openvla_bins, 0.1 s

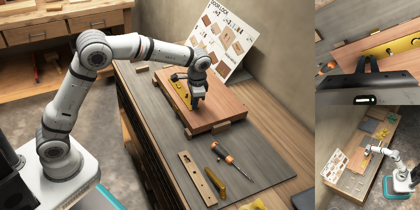R 150 -2 1119, 1 71 70, -12 -70 71, 14. Camera 886, 0 -71 -70

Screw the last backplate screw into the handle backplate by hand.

128 128 128 128 128 128 0
